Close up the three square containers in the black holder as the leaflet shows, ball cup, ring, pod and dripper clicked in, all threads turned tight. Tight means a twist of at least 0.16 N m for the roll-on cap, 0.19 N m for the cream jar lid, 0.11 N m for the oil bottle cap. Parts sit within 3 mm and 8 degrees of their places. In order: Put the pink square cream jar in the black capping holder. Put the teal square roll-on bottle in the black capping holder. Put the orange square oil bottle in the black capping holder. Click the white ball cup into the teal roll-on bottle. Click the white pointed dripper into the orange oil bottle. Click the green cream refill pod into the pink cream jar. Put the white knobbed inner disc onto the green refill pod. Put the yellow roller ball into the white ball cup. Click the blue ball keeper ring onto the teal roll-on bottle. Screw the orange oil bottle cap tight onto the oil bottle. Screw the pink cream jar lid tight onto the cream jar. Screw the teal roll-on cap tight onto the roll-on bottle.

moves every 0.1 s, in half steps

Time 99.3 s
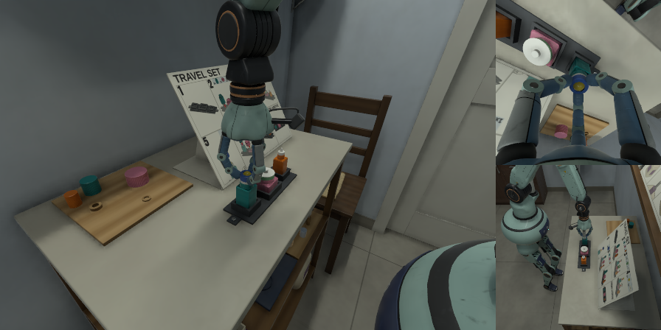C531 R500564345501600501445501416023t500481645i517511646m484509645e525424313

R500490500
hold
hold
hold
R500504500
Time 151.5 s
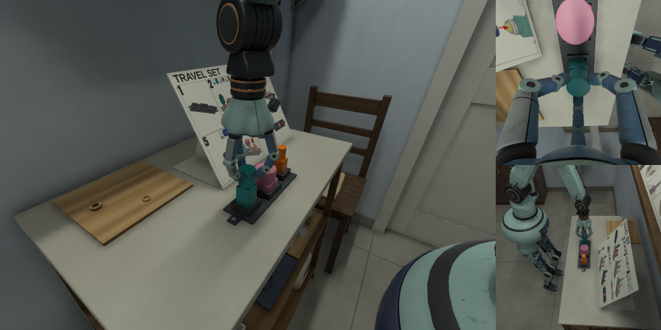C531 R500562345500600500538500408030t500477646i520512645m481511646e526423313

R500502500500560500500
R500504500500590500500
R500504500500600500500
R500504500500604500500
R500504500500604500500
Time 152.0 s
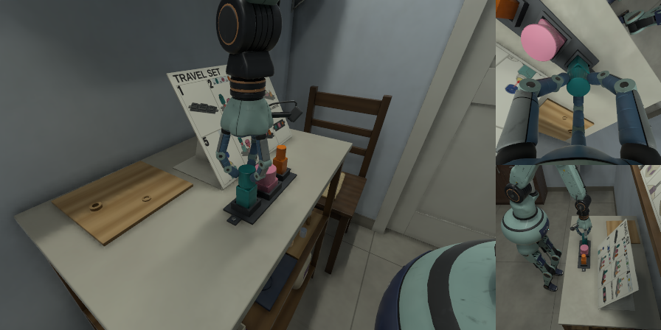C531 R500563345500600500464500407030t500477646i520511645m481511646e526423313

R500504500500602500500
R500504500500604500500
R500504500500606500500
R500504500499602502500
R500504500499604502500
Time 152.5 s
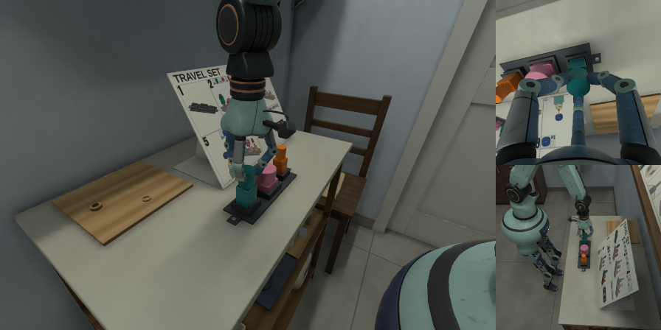C531 R499563345500600500401500486030t500477646i520511645m481511646e526423313

R500502500500606500500
R500504500500604500500
R500504500500602500500t500516493i483490492m516489491
R502502501500604500500
R502504501499604502500
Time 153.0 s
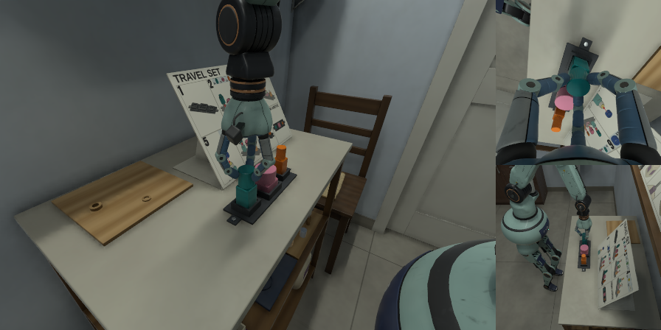C531 R500563345500600500426500567030t500477646i520511645m481511646e526423313

R500504500499602502500
R500502500500602500500
R500504500500604500500
R500504500499606502500
R500502500499604502500
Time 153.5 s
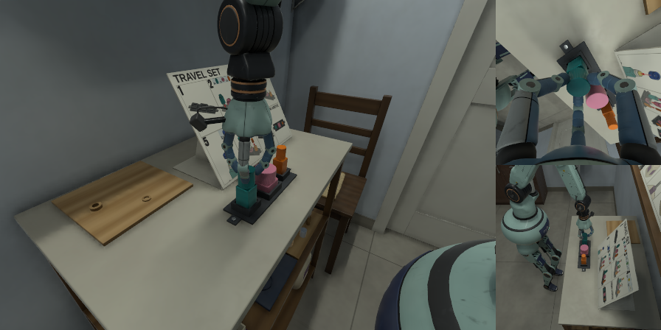C531 R500563345500600500513500599030t500477646i520511645m481511646e526423313

R500504500500604500500
R500504500500602500500
R500502500499604502500
R500504500499604502500
R500504500500604500500
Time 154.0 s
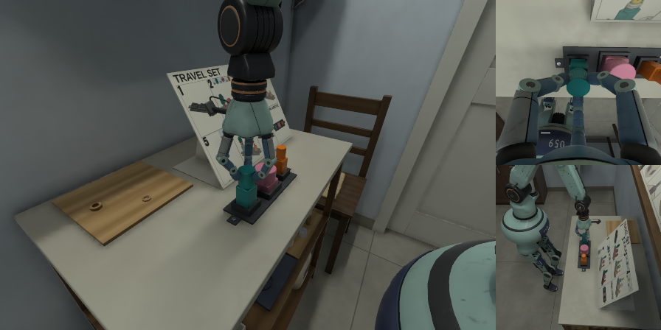C531 R500563345500600500589500546030t500477646i520511645m481510646e526423313

R500502500500604500500
R498504499499604502500
R500504500499606502500
R500502500500604500500
R500502500500582500500
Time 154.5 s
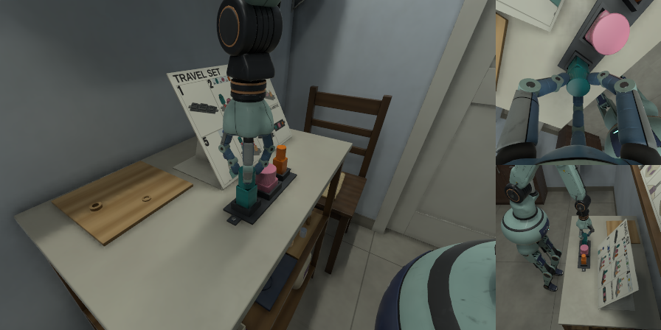C531 R500563345500600500588500453030t500477646i520511645m481510646e526423313

R500504500500544500500
hold
R500502500
hold
Rt500509496i491494496m509494496
Rt500501500i499499500m501499500
Rt500498500i502501500m499501500
Rt500496500i503502500m497502500
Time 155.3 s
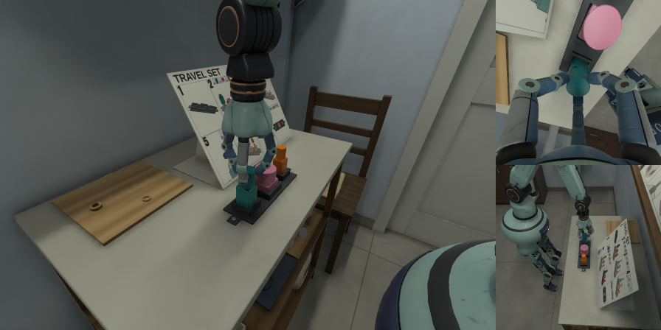C531 R500563345500600500578500437033t500475647i521512646m480511646e526423313

Rt500496500i504502500m496502500
Rt500497500
Ri501501500m497502500
Rt500499500i501501501m497502500
Rt500499500
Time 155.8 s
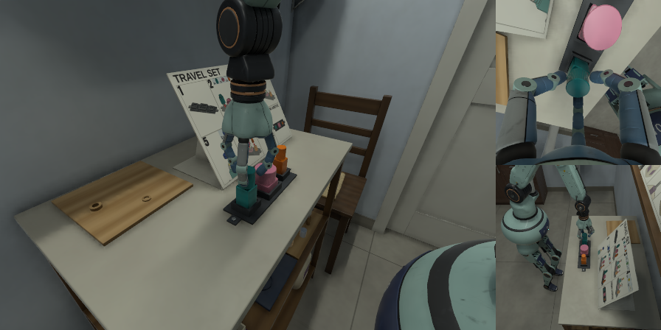C531 R500563345500600500577500437042t500471646i525514646m475514646e526423313

hold
R500498500500482500500i501501500
R500498500500442500500
R500500500500410500500
R500500500500396500500
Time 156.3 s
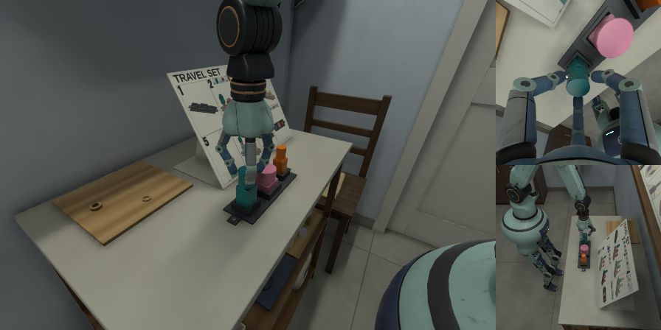C531 R500563345500600500592500462045t500470646i526515646m474515646e526423313

R500500500500394500500
R500500500500390500500
R500500500500392500500
R500500500500394500500
R499500502501392498500
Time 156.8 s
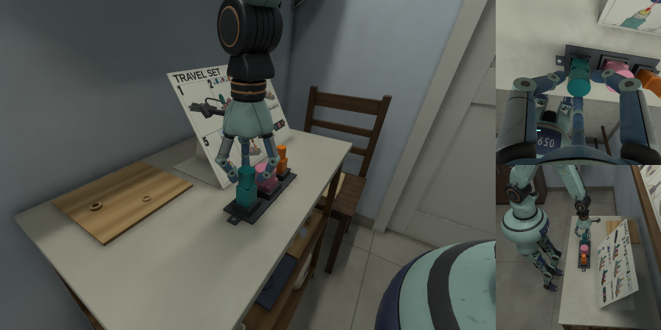C531 R500563345500600500582500557045t500470646i526516646m474515646e526423313

R499500502501392498500
R500500500500392500500
R500500500500392500500
R500500500500392500500
R500500500500394500500
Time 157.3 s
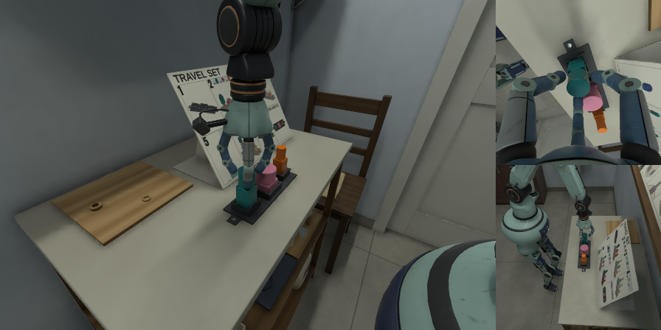C531 R500563345500600500484500599045t500470646i526516646m474515646e526423313

R500500500501390498500
R500500500501392498500
R500500500500392500500
R500500500500392500500
R500498500501390498500
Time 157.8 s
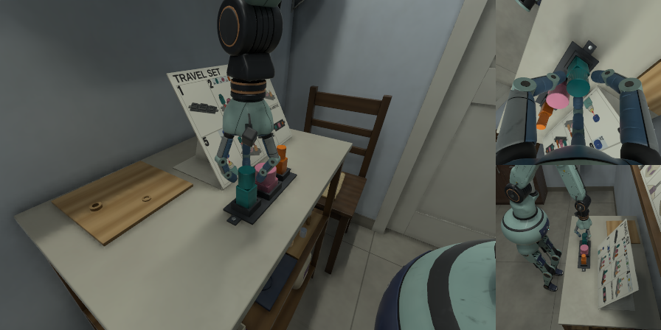C531 R500563345500600500407500537045t500470646i526516646m474515646e526423313

R500498500501392498500
R500500500500394500500
R500500500500396500500
R500500500501420498500
R500500500501458498500
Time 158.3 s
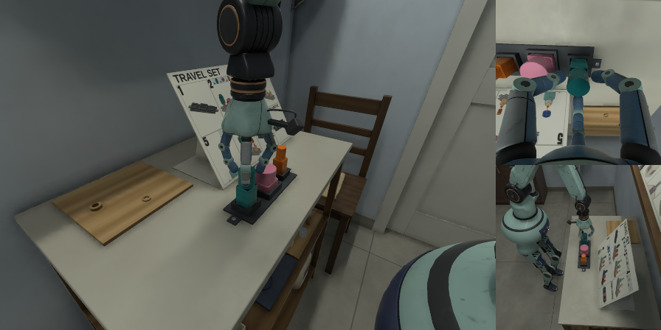C531 R500563345500600500415500448045t500470646i526516646m474515646e526423313

hold
hold
Rt500504500i496498500m504498500
Rt500505500
Ri496497500m504498500
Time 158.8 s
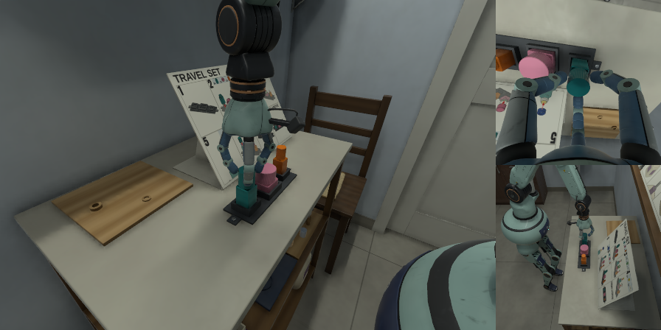C531 R500563345500600500417500444039t500473646i524514646m476513646e526423313

Rt500505500i496497500m504498500
Rt500505500i496497500m504498500
Rt500499500i496498500m504498500
Rt500508496i489494495m511494495
Rt500519490i477487486m523487486
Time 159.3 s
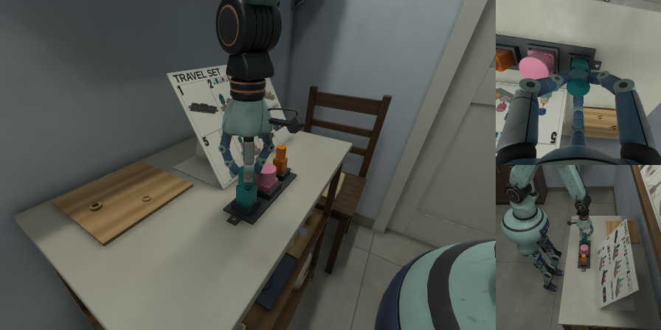C531 R500563345500600500417500444032t500476646i521512647m480512647e526423313

R500502500500504500500t500528485i468481477m532482477
R500502500499538502500
R500502500499576502500t500526486m530483479
R500502500500594500500m529482479
R500502500500600500500
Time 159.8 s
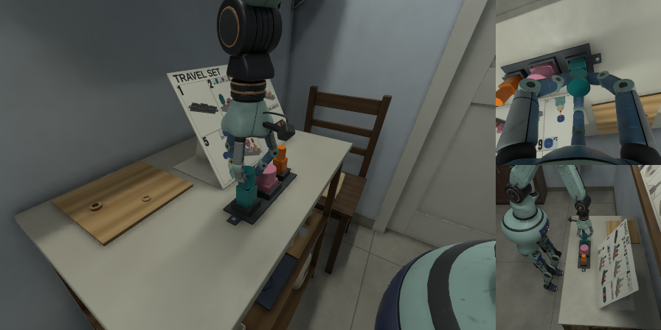C531 R500563345500600500401500488029t500478645i520511646m481511645e526423313

R500500500500598500500
R500500500499600502500
R500502500499600502500
R500502500500600500500
R500500500500598500500
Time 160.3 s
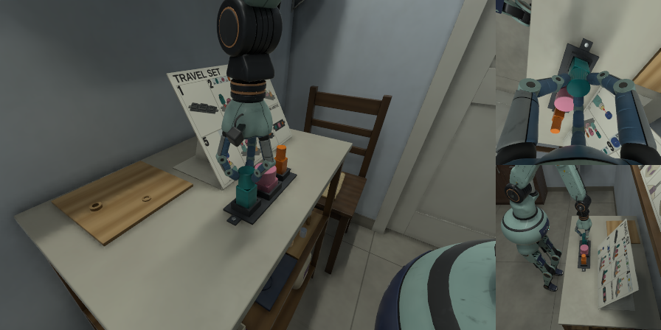C531 R500563345500600500431500573029t500478645i520512646m481511645e526424313

R500500500500600500500
R500502500499600502500
R500500500499600502500
R500500500500598500500
R500502500500598500500
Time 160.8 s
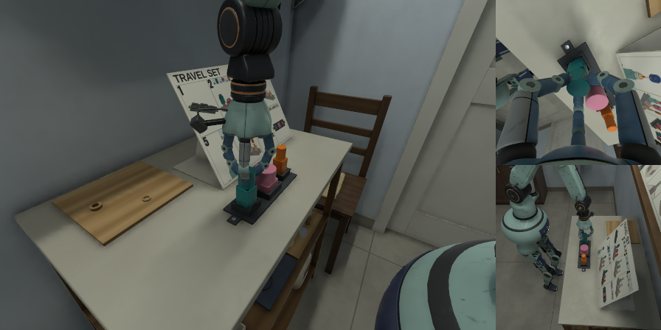C531 R500564345500600500519500598029t500478645i520511646m481511645e526424313

R500500500500600500500
R500500500500600500500
R500502500500600500500
R500500500500598500500
R500500500500602500500
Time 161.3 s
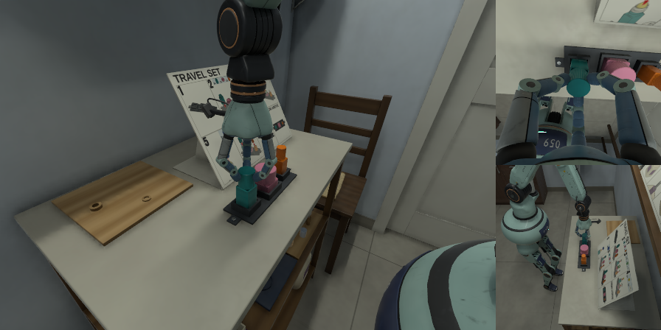C531 R500564345500600500590500543029t500478645i520511646m481511645e526424313

R500500500500596500500
R500500500500582500500m528480480
R499500502500566500500
R499500502500546500500i465486477m524477481
R500500500500530500500i465489478m523474481
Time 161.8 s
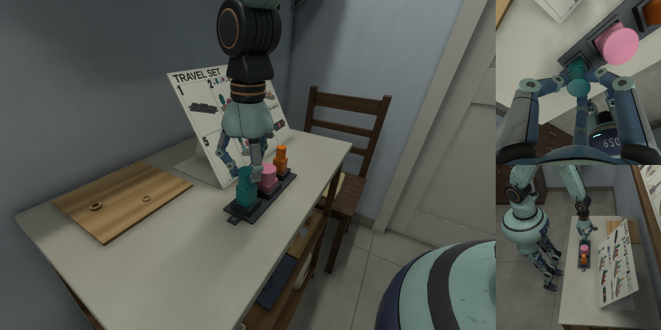C531 R500564345500600500598500479029t500478645i523505645m485516645e526424313

R502500501500520500500i464491478m521472481
R502500501500514500500
Ri463492478m521470480
R500500500
Rt501525487i463493478m520469480
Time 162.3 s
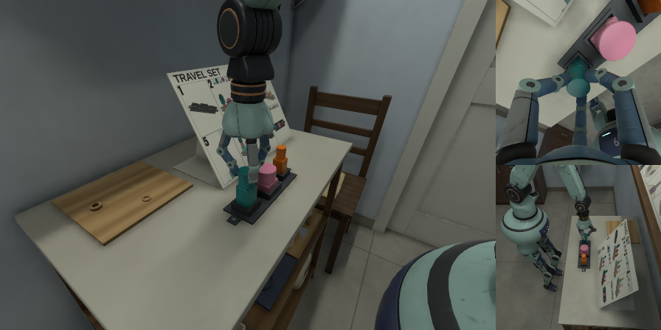C531 R500564345500600500594500466029t500478645i522506645m485515645e526424313

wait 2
Rt501521490i469493483m519474484
Rt500508497i488497496m508491496
Rt500499500i501500500m499500500
Rt500497500i502502500m498501500
Rt500496500i503503500m496501500
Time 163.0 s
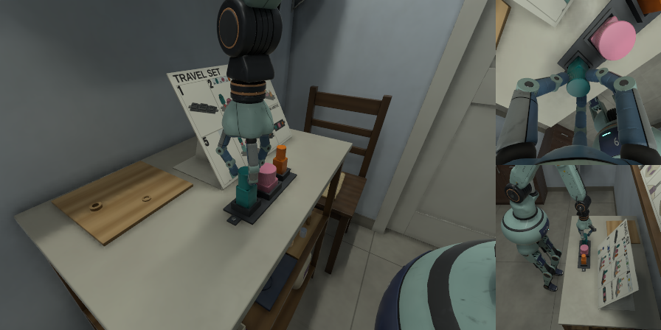C531 R500564345500600500594500466034t500475646i524507646m482517646e526424313

R500502500500502500500t500484500i513511500m483506500
R500500500t500478500i519516500m475509500
Rt500483501i514513501m481507501
Rm490503500
Rt500498500
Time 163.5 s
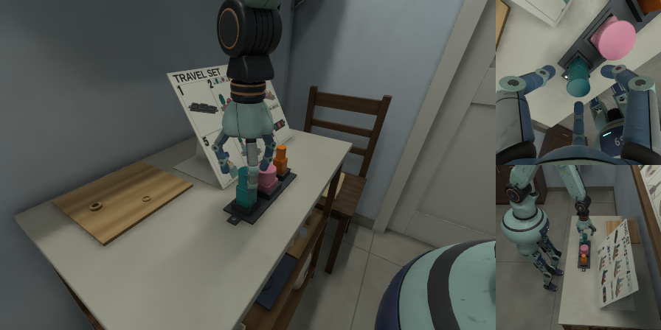C531 R500564345500600500594500465079t500453647i541523647m459524646e526424313

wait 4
R500498500
R500486500
R502468501
R506444506500498500500
R513426509500492500500
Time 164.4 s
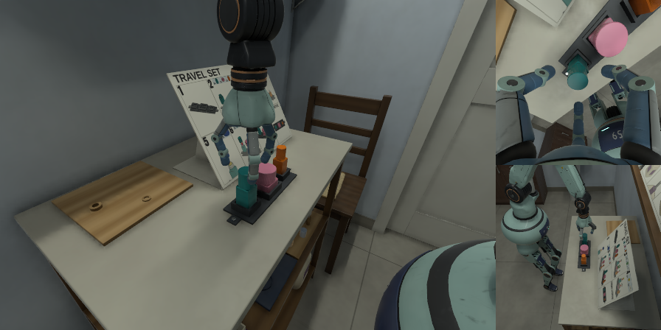C531 R500557346500600500594500466079t500453646i541523647m459524646e529420310

R529424523500484500500
R542430535500478500500
R551440544499474497500
R552450547499474497500
R542462539500478500500
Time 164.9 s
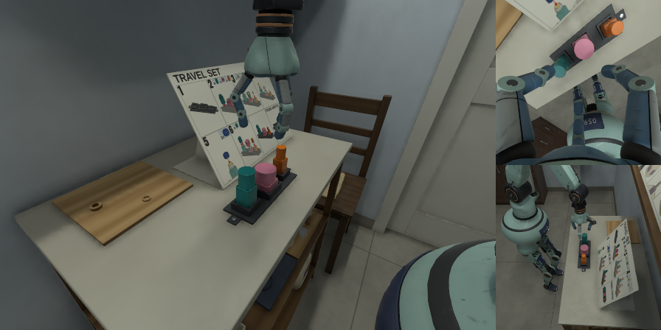C531 R510540354500600500599500483079t500453646i541523647m459524646e541412303

R529474525500484500500
R516488513501492498500
hold
hold
hold
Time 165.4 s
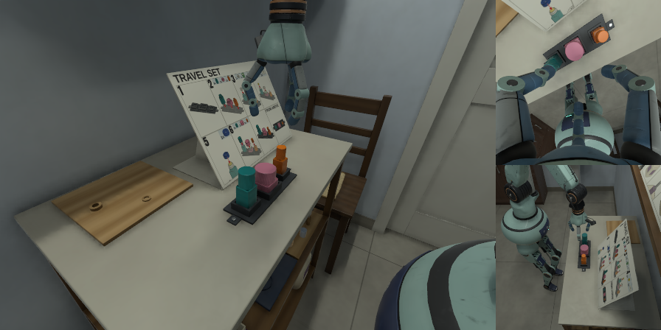C531 R515535359500600500600500493079t500453646i541523647m459524646e543412303

hold
hold
hold
hold
hold
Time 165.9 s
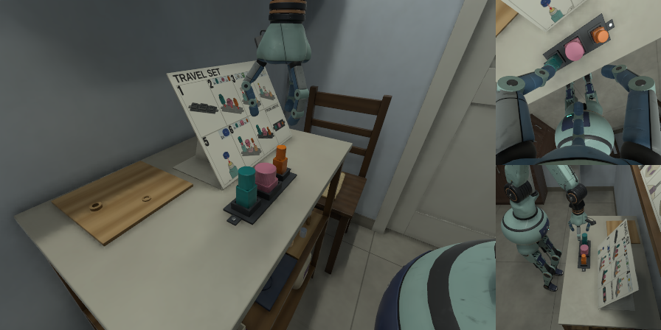C531 R515536359500600500600500493079t500453646i541523647m459524646e543412303

hold
hold
hold
hold
hold
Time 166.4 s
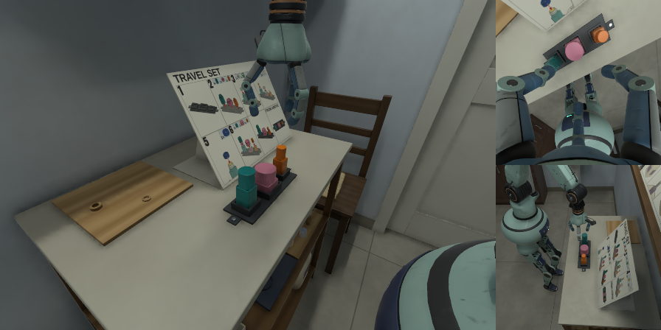C531 R515536359500600500600500493079t500453646i541523647m459524646e543412303

done
